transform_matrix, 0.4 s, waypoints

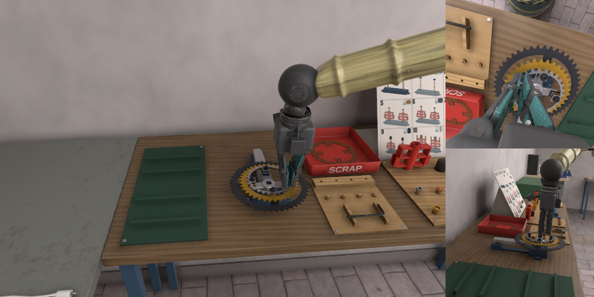R 653 -66 92, 0 1 -100, 25 97 1, 8. Camera 119 229 558, 81 -20 -55, -25 -97 -2
matrix: -0.968 0.250 0.003 0.653 0.250 0.968 0.006 -0.066 -0.001 0.006 -1.000 0.092; gripper: 0.008

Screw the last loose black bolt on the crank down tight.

matrix: -0.662 0.750 0.004 0.658 0.750 0.662 0.005 -0.059 0.001 0.006 -1.000 0.091; gripper: 0.000
